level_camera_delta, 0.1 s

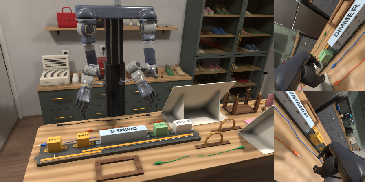R -294 581 991, -37 92 -10, 26 0 -97, 12, tips 15 27 125, 15 66 125, 6 44 75, -10 41 66, -21 39 60. L 87 554 1050, 40 91 11, -26 0 97, 12, tips 15 -27 124, 15 -66 125, 6 -44 74, -10 -41 66, -21 -39 60. Base. Camera 704, 1 41 91, 100 -3 0

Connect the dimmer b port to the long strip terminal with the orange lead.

R518526497498500505501t500500500i500500500m500500500r500500500l500500500 L527536517501500494501t500500500i499500500m500500500r500500500l500500500 B500500500
